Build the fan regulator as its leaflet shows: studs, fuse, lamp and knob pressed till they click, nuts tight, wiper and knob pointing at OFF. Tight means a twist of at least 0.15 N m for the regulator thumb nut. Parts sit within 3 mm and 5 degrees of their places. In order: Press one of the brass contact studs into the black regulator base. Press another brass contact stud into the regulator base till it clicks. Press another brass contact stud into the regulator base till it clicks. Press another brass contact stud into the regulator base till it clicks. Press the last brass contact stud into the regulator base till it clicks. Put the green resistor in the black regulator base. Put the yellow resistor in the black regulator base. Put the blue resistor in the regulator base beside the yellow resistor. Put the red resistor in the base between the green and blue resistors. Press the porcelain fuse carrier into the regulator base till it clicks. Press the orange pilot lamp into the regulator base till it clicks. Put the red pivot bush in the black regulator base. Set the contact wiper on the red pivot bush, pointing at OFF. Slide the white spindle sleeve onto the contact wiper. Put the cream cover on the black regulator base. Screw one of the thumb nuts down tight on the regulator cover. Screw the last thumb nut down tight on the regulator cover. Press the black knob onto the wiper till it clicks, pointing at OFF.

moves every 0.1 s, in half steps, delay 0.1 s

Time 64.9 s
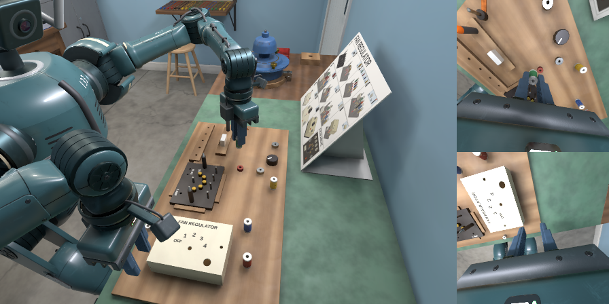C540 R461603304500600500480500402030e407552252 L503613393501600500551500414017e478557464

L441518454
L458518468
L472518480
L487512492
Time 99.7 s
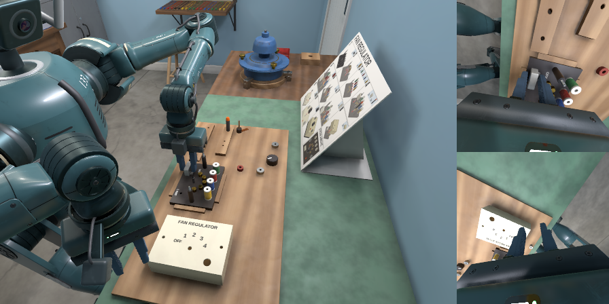C540 R458603302499600500412500453030e404551252 L470629385500600500598500480023e481559458

L503446501e489468510
L508434510e484466522
L523442539
L540460569
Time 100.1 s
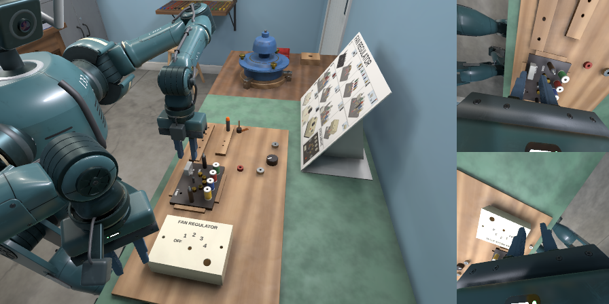C540 R458603302499600500412500453030e404551252 L471616387500600500598500480027e478553460

L549476585
L550488587
L552494588
L552498588e454516566
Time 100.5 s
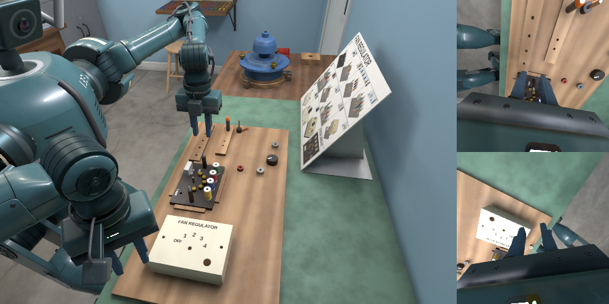C540 R458603302499600500412500453030e403551252 L481612404500600499598500480027e470555477

L550502589
L550504587
L545510580502500499500
L539512567
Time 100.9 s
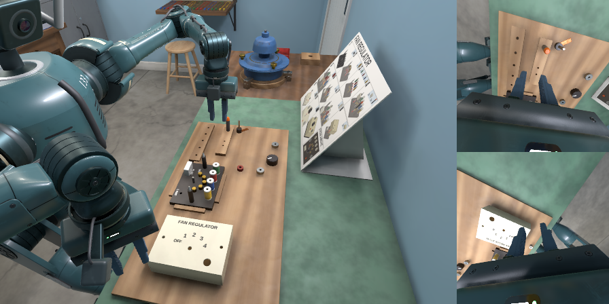C540 R458603302499600500412500453030e403551252 L492612423499600499598500480027e461560490

L529514549
L518516530
L509512514
hold
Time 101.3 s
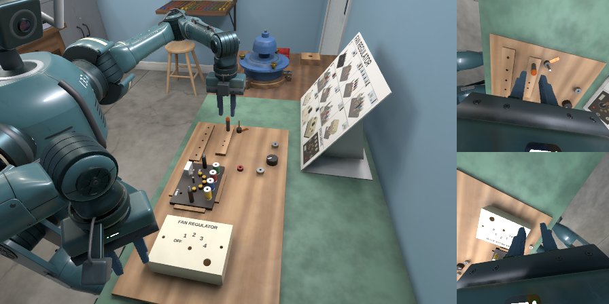C540 R458603302499600500412500453030e403551252 L497615432499600499598501480027e456564495

hold
hold
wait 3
L500512500
L499526498
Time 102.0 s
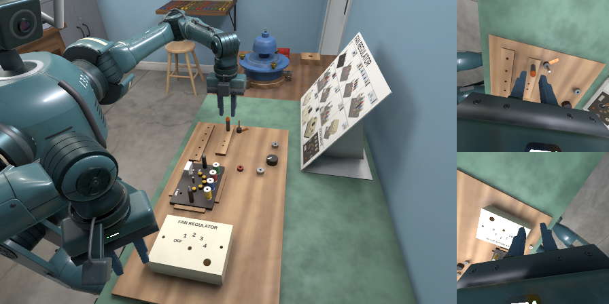C540 R458603302499600500412500453030e404551252 L497615433500600500598500480027e456564495

L499538498
L500544500
L500538500
L500528500e500500500
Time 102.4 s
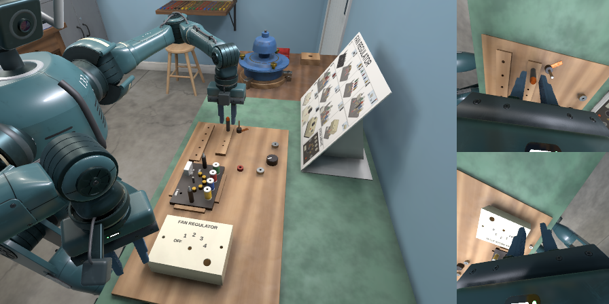C540 R458603302499600500412500453030e404551252 L497624432499600500598501480027e456567495

L500516500
hold
hold
L500500500500500500473
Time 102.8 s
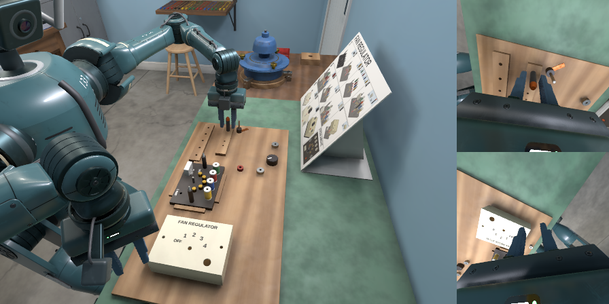C540 R458603302499600500412500453030e404551252 L497626432500600500598500480027e456567495

hold
hold
hold
L500496500
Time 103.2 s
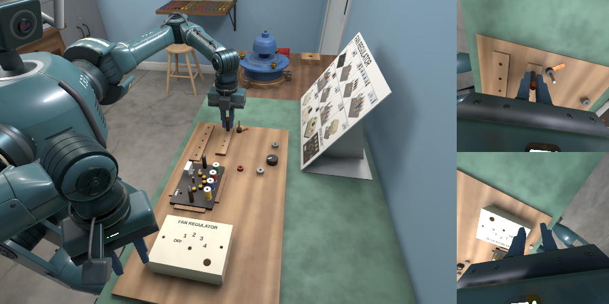C540 R458603302499600500412500453030e404551252 L497626432500600500598500480012e456567495

L500486500
L499470498
L498450492
L492436482
